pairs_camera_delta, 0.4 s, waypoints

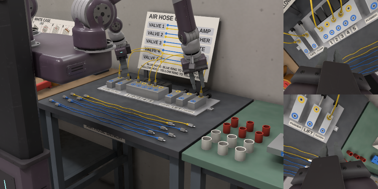R 228 -40 1506, 24 82 52, 97 -23 -8, 24. L -77 -115 1718, 19 85 49, 14 48 -87, 24. Base. Camera 621, -2 -94 -34

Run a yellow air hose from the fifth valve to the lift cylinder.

R: position x=-18 y=+14 z=-42 rotation rx=-21.8 ry=-9.4 rz=-9.8 | L: position x=-73 y=+2 z=+5 rotation rx=+1.0 ry=+4.9 rz=+24.9
